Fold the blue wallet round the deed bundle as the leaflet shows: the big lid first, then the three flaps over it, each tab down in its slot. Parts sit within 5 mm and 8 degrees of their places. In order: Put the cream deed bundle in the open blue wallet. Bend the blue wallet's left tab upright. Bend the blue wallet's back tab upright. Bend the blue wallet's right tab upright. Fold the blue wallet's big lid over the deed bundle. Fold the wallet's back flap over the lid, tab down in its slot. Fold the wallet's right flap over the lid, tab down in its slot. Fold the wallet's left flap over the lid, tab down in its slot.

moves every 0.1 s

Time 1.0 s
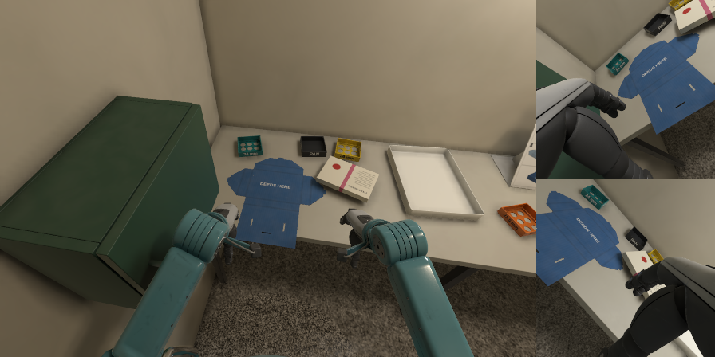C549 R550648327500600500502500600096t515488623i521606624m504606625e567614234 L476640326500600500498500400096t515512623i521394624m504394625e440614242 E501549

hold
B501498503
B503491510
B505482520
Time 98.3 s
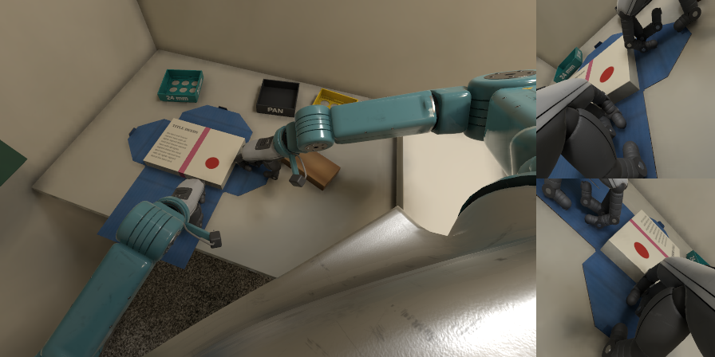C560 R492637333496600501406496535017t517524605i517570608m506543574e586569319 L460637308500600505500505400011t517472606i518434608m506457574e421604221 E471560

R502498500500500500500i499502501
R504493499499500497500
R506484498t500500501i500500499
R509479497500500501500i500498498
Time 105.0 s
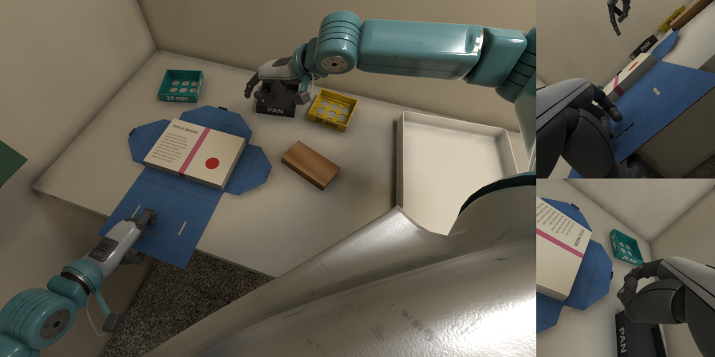C560 R501607361494600504423493564000t532578595i529610621m505540564e592554322 L434638294515590541469543416030t516484608i516422607m506457574e397591187 E471560

L502467505499500501500e502503500
L503463506497498501500e502503505
L503465511495497502500e504506514
L504466516492496503500t500500499e504509529
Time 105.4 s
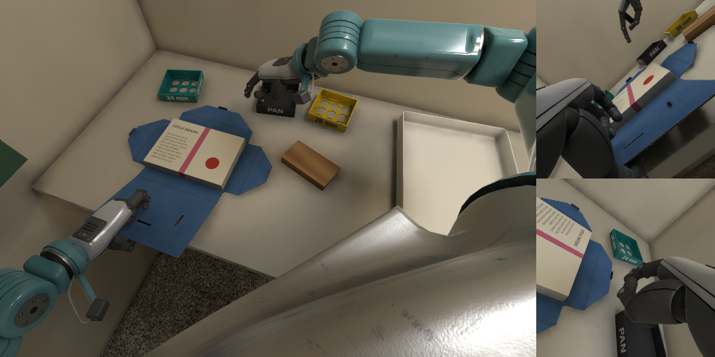C560 R501607361494600504423493564000t532578595i529610621m505540564e592554322 L435622297512593536470538412030t516484608i516422607m506457574e399593190 E471560

L506464521490496503500e502508543
L508461525492496502500e503506550
L510460530497496501500
L512463535499497500500
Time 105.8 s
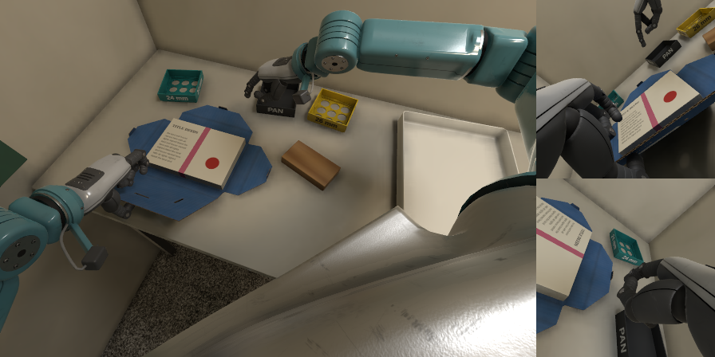C560 R501607361495600504423493564000t532578595i529610621m505540564e592554322 L439605309508596528475529408030t516484607i516422607m506457574e401595210 E471560

L513468539500497500500
L515474543500496500500
L516480546500496500500
L517487548500496501500t500501500
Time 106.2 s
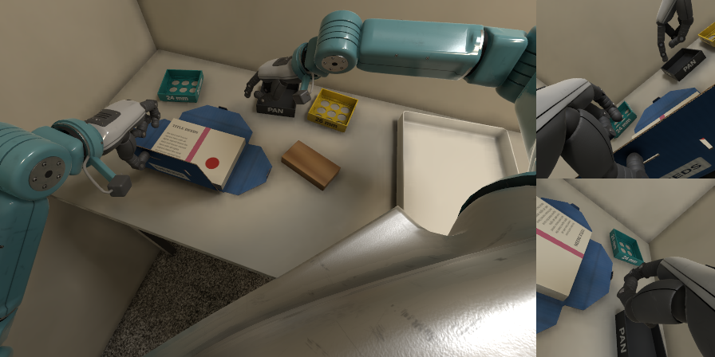C560 R501607361495600504423493564000t532578595i529610621m505540564e592554322 L445595328506596528480529406030t516484607i516422607m506457574e407593233 E471560

L517494549501496500500e513480543
L517501548501496500500e505475537
L515508545501496500500e511480532
L513516542503496500500
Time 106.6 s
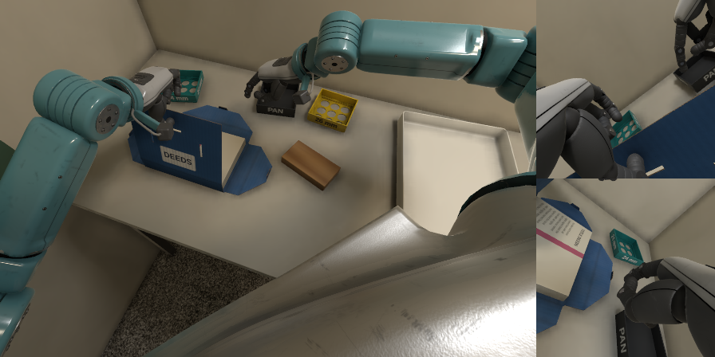C560 R501607361495600504423493564000t532578595i529610621m505540564e592554322 L452596348504596529486529405031t516485607i516422607m506457574e413584250 E471560

L513522538505496499500t500499500
L511528531505496499500t500498499i500501500
L508533524505496500500t500499500i500503500
L504538513504496500500t500496499i500504499m500500499
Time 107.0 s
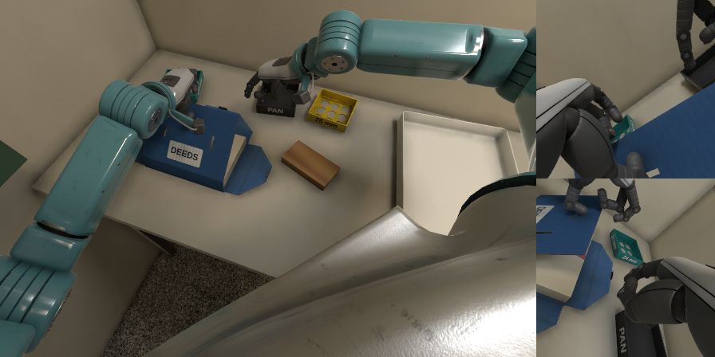C560 R501607361495600504423493564000t532578595i529610621m505540564e592554322 L457608361503594535491535407028t516483607i516424607m506457574e424584256 E471560

L500540502503496500500t501495499i501505499m500500497e508512491
L496536492501496500500t501494499i501505499e501513487
L493530484499496500500t501495499i501505499m500500497
L492524478496496500500t500496499i500504499m500500497
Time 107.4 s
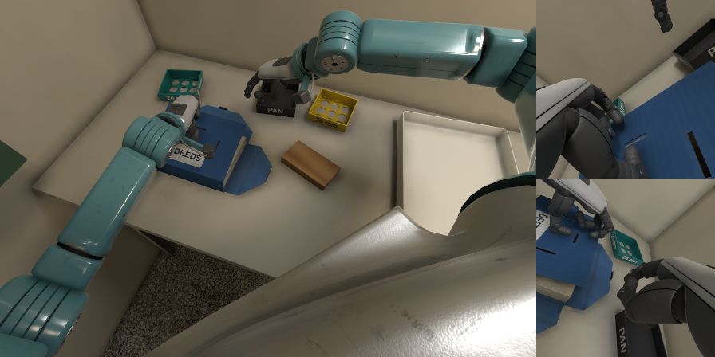C560 R501607361494600504423493564000t532578595i529610621m505540564e592554322 L455622357501594535497535406018t517476605i517430606m506457571e426590251 E471560

R499501501499500500500 L491518474494497500500t500496499i500504499
R494504510496500500500 L491511474493498500500t500495500i500505500m500500498
R488508520493500500500 L492505477492499500500t501495500i501505500
R483513528492500500500 L494502484494500500500t501495499i501505499m500499499
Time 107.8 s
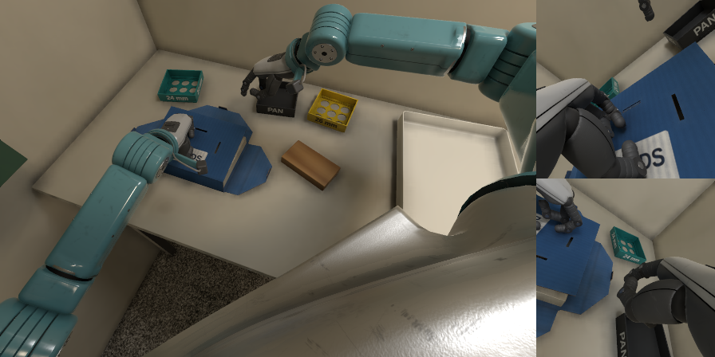C560 R498610366494600497423498564000t532578595i529610621m505540564e588555324 L451626346500597525499525403009t517470605i518436606m506457568e422593245 E471560

R481518530491500500500 L496502489t501494499i501506499
R483522528492500501500 L499502495t501495499i501506499m500500499
R487525523494500501500e470508508 L501502501t500505502i499496503m500500506
R492526515496501500500 L501502504t500508503
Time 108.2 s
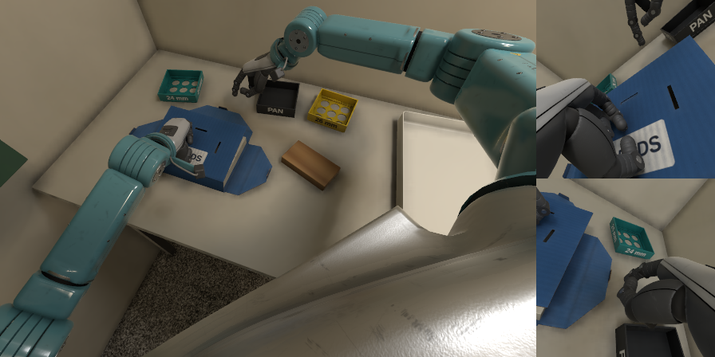C560 R491620377494599486423504564000t532578595i529610621m505540564e574560329 L451627345500597524499524403005t518467604i518438606m506456571e421594243 E471560

R496523508497501500500 L501502504t500509504m500500505
R499514503 L501503502t500507503m500500502
hold
hold
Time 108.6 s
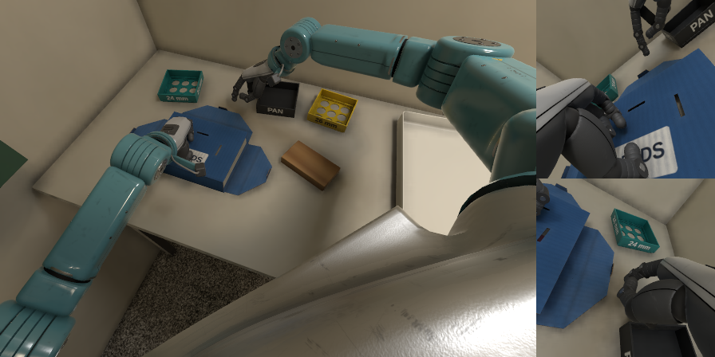C560 R490624378493598483424506564000t532578595i529610621m505540564e569562329 L451627346500597524499524403013t518473607i518434608m506456574e421594244 E471560

R500500500
hold
hold
L501502501t499501500
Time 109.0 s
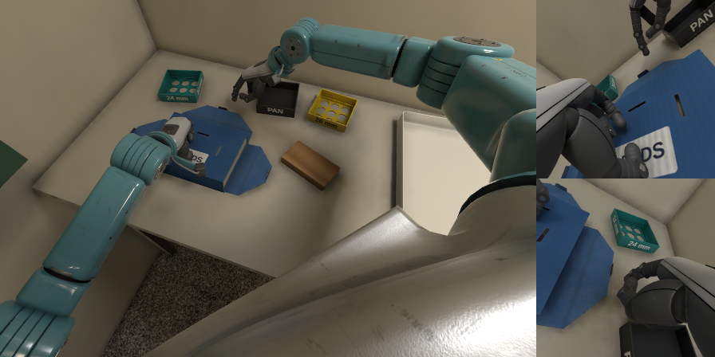C560 R490624378493598484424506564000t532578595i529610621m505540564e569562329 L451627346500597524499524403013t518474607i518434608m506456574e421594244 E471560

L502502502
L502501503
L501501504t501499500
L501502504t501498500
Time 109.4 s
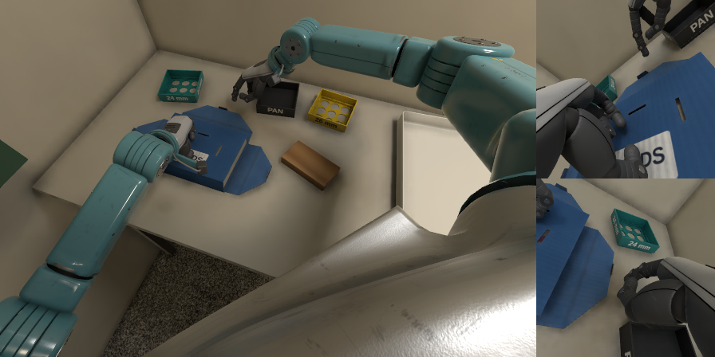C560 R490624378493598484424506564000t532578595i529610621m505540564e569562329 L451628347500597524499524403014t517475607i518434608m506456574e422593245 E471560

L502502504t501498499
L502501504t501497499
L502501504
hold
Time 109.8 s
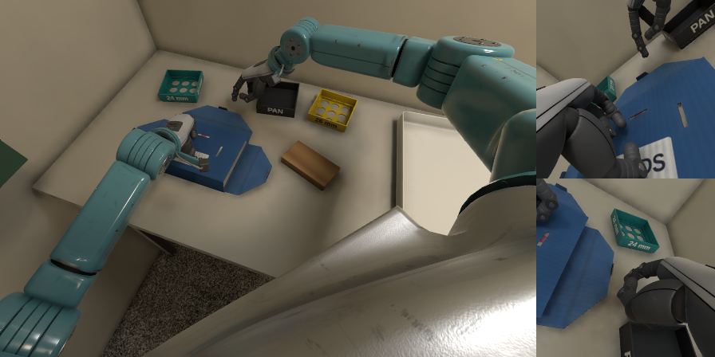C560 R490624378493598484424506564000t532578595i529610621m505540564e569562329 L452628348500597524499524403012t517473606i518434608m506456574e423593246 E471560

Lt501498499
L500500501
hold
L500500500499500500500t500503501i499497500
L498501497493500500500t500506501i499495500
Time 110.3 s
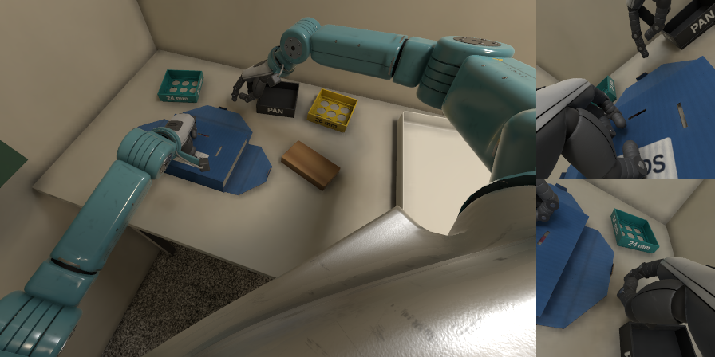C560 R490624378493598484424506564000t532578595i529610621m505540564e569562329 L452628348500597523499523403011t518471606i517433608m506456574e423592247 E471560

L496502493486500500500t500505501i500498500
L495501489485500500500t499508502i499496500
L494501486487500500500t499506501i500498500
L493501484488500500500t498509501i499494500
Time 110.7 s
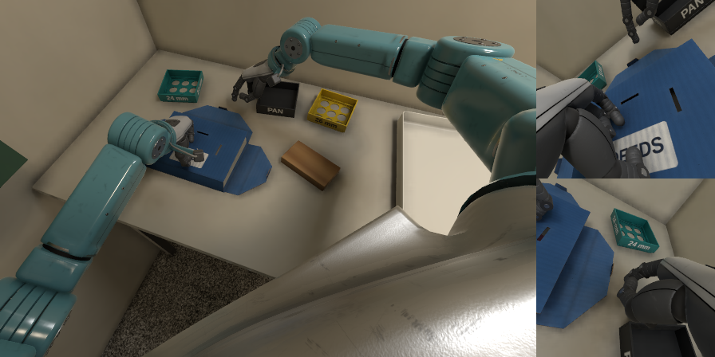C560 R490624378493598484424506564000t532578595i529610621m505540564e569562329 L450628343500600504499504400021t517479607i517429608m506456574e422589250 E471560

L492501483488500500500t499505500i500497500
L491500480491500500500t499505500i499493500
L490499476495500500500t500501500i499494500
L491500477502500500500i499494500
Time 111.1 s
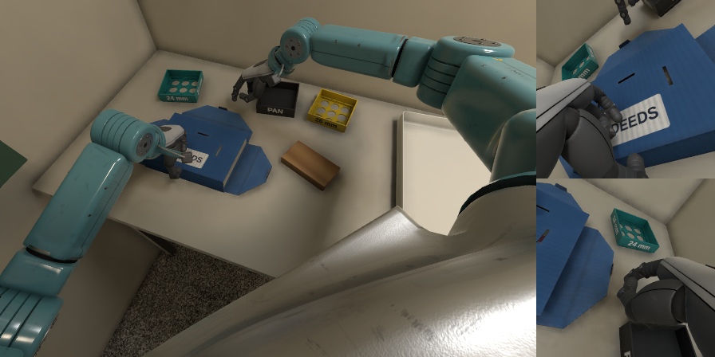C560 R490624378493598484424506564000t532578595i529610621m505540564e569562329 L446628334500600491499491400031t516485607i516422608m506456574e418589248 E471560

L493502482508500500500e484512474
L496504490511500500500i500499500
L499505497512500500500
L500505500513500500500i500501500
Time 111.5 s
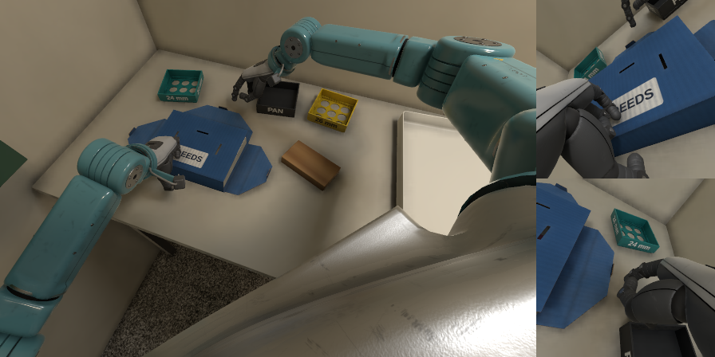C560 R490624378493598484424506564000t532578595i529610621m505540564e570562329 L444629330500600506499506400032t516484608i516419607m506456574e413594237 E471560

L501505500513500500500i500502500
L501505500513500500500
L501505501513500500500i500502500
L502504503510500500500i500502500
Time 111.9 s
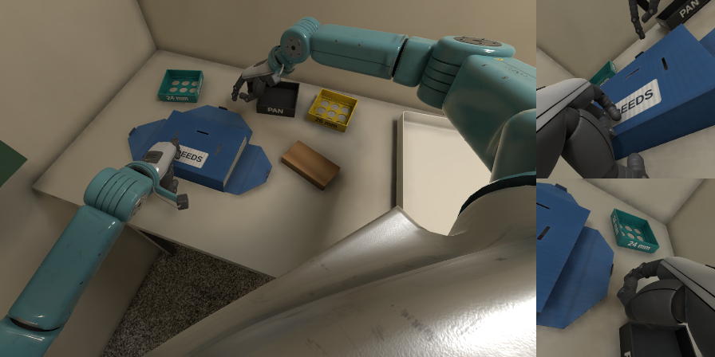C560 R490624378493598484424506564000t532578595i529610621m505540564e570562329 L444630330500597525499525403031t516484608i516420607m506456574e414598229 E471560

L503503506506500500500
L504502508i500502501
L503501508
L502501507499500500500
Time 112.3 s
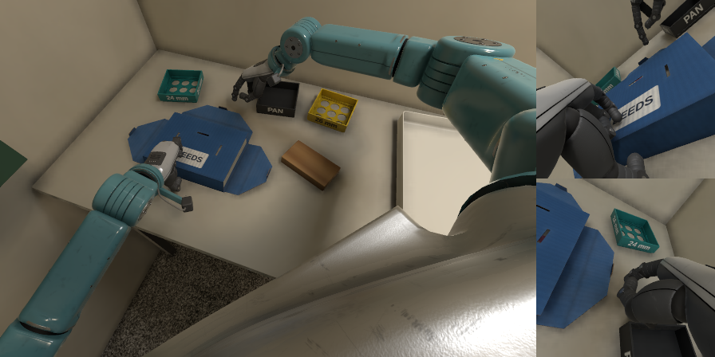C560 R490624378493598484424506564000t532578595i529610621m505540564e570562329 L446631333500595530499530405030t516484608i516423607m506456574e415599229 E471560

L502501506497500500500i500499501
L502501504
hold
Li500499501
Li500498501
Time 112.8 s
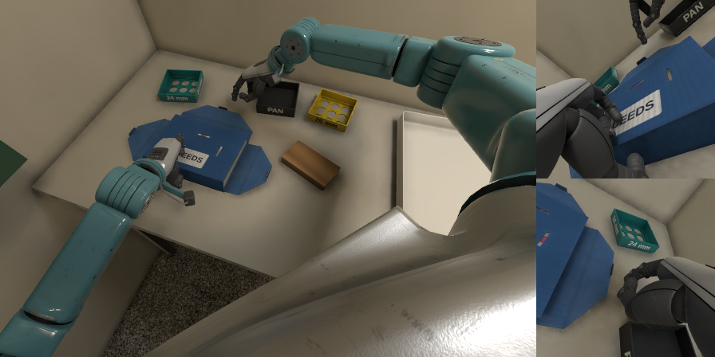C560 R490624378493598484424506564000t532578595i529610621m505540564e570562329 L446631335500596528499528404030t516484608i516423608m506456574e416598232 E471560

R499500500500499500500
R495499499502493499500 L500499501
R491497497505486498500 L500497501i499499500
R487499495506483499500
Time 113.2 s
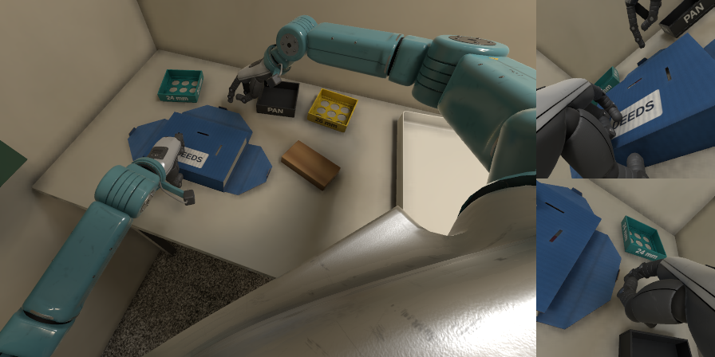C560 R488624377497599488416504553000t532578595i529610621m505540564e568562330 L446630335500596528499528404030t516484608i516421608m506456574e416598232 E471560

R485501494506483499500 L500499500
R484503492506483499500
R484505489506483500500
R485507485506484500500
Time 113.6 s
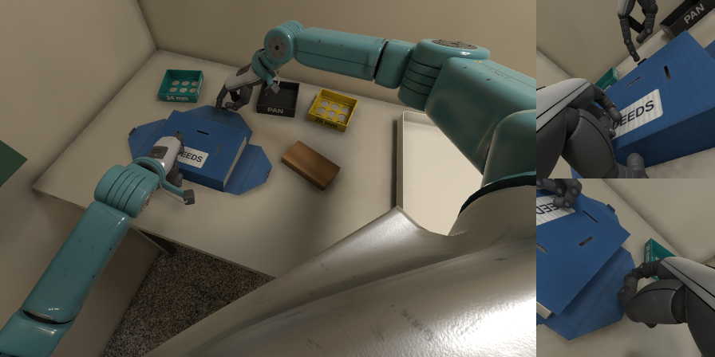C560 R481625373500600496405501531000t532578595i529610621m505540564e563564330 L446630335500596528499528404031t516484608i516421608m506456574e416598232 E471560

R487508484505487500500
R491506486503492501500
R495503489 L499500500
R497501492 L499500499
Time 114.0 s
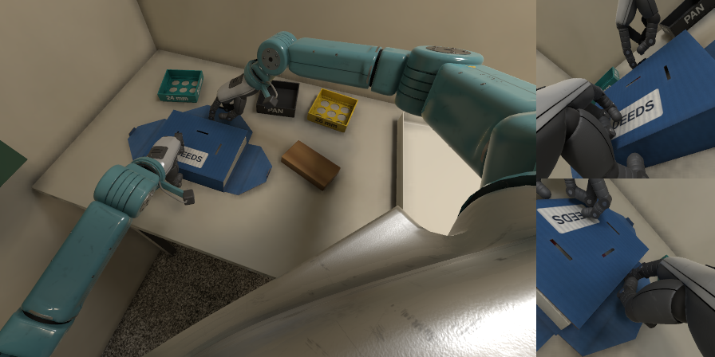C560 R478627368499600500402499521000t532578595i529610621m505540564e562566329 L446630335500596528499528404031t516484608i516421608m506456574e416598232 E471560

R497501493 L499500498i500501500
R497500492 L499500497
R497500491 L499500496
R497500491 L499501496
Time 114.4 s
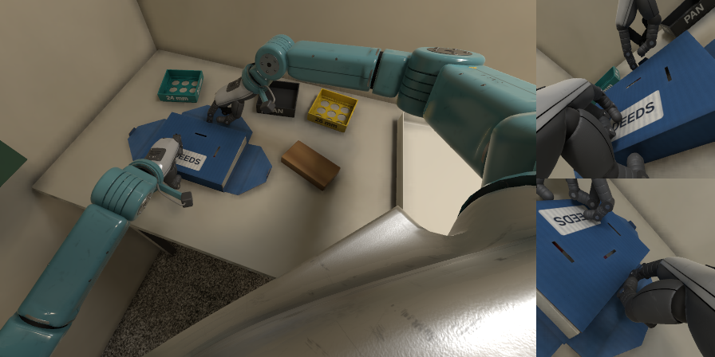C560 R476627365499600500402499521000t532578595i527609622m505540564e563566329 L446630333500596528499528404030t516484608i516422607m506456574e415598231 E471560

R497500492 L499502497
R497500492i502501499 L499502498
R498501493 L499502498i500499501
R499500496i503501499e500497502 L500503499
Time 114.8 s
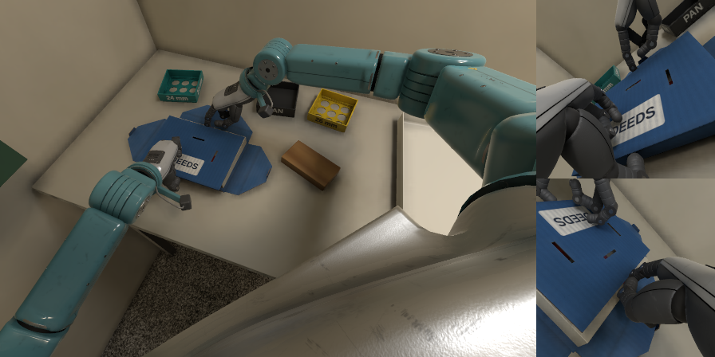C560 R476628362499600500402499522000t532578595i527609621m505540564e563566329 L445630332500596528499528404030t516485608i516423607m506456574e415599229 E471560

R499500498 Li499498501
hold
Lt500500499
Ri503501500 Li499497501
hold
Ri504501500
hold
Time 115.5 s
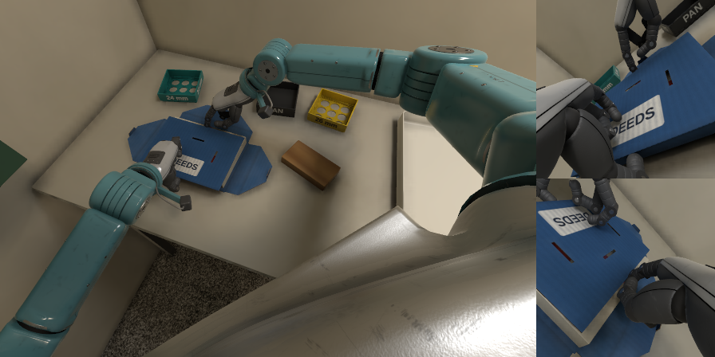C560 R476627362499600500402499522000t532578595i528610622m505540564e563565329 L445630332500596528499528404030t516484607i516421607m506456574e415599229 E471560

L500502500
L500503501
R500499500i503501499
R502499505 L500502501i499499502
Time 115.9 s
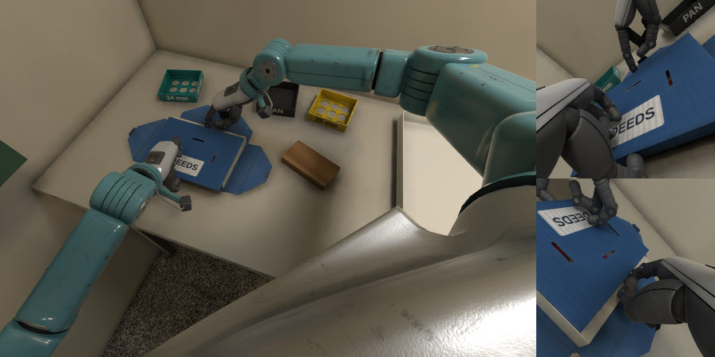C560 R476627362500600500402500522000t532578595i529609622m505540564e563565329 L445630332500596528499528404031t516484607i516421607m506456574e415599229 E471560

R503498511
R504500514
R505505514i499500500 L500500500
R504510509i498499501
